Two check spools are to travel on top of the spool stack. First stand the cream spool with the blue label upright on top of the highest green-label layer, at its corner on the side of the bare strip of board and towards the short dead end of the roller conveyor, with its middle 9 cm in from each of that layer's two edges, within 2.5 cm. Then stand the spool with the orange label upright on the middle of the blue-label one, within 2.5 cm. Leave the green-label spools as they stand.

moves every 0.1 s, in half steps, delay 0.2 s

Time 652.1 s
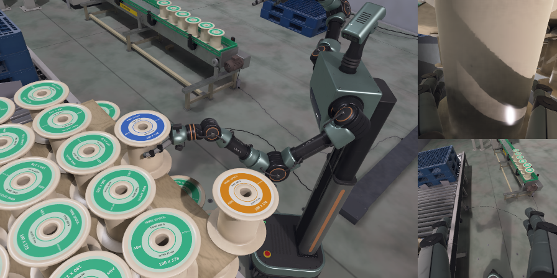C542 R584638661450563559580509559126t500425646i512574647m488574647e678640653 L458691453402507481519500402126t500582641i512419642m488419642e583728461

hold
hold
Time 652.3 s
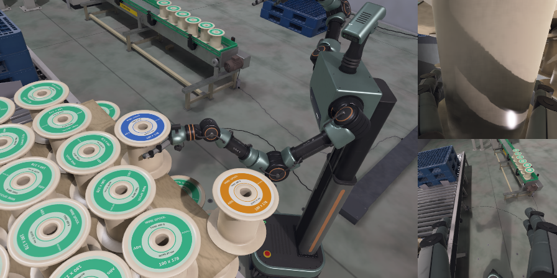C542 R584638661450563559580509559126t500425646i512574647m488574647e678640653 L457691453402507481519500402126t500586639i512415641m488415641e583728461

hold
L504496498
L505496496
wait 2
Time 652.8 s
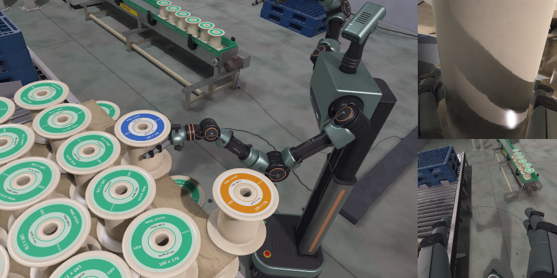C542 R584638661450563559580509559126t500425646i512574647m488574647e678640653 L458691453402507481519500402126t500586639i512415641m488415641e583728461

Lt500496502i500505502m500505502
Lt500493504i500508504m500508504
